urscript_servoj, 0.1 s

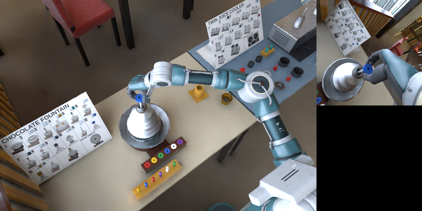R joints 112 16 -101 67 97 -60 23, 677 55 341, 0 0 -100, 87 49 0, 32, tips 15 24 124, 24 70 125, 6 72 125, -10 43 56, -22 42 51. Torso joints 605. Base. Camera 161 302 1222, 43 -28 -86, -59 -81 -3
servoj([1.9580, 0.2757, -1.7622, 1.1680, 1.6934, -1.0424, 0.4093])
rq_move(171)
set_thumb([0.015, 0.024, 0.124])
set_index([0.024, 0.070, 0.125])
set_middle([0.006, 0.072, 0.125])
set_ring([-0.010, 0.043, 0.056])
set_little([-0.022, 0.042, 0.051])
set_torso([0.605])
set_base([0.000, 0.000, 0.0000])

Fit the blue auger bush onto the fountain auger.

servoj([1.9577, 0.2790, -1.7662, 1.1947, 1.6888, -1.0463, 0.4331])
rq_move(212)
set_thumb([0.015, 0.030, 0.123])
set_index([0.023, 0.067, 0.124])
set_middle([0.006, 0.068, 0.124])
